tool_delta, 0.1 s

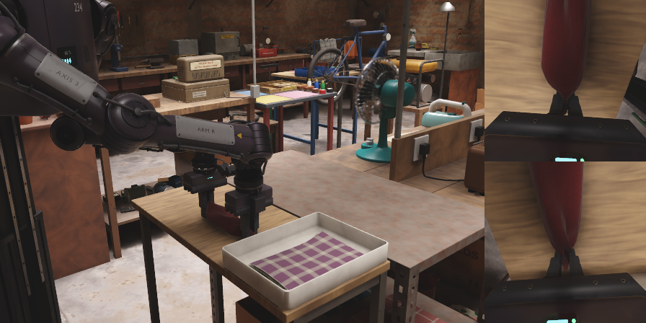R 2 514 1011, -1 100 0, 81 0 59, 13. L -114 514 1158, 0 100 -1, -81 -1 -59, 8. Base. Camera 526, -1 30 95, 100 3 0

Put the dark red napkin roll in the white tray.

R500500500500499500494 L500500500500500500494 B500500500
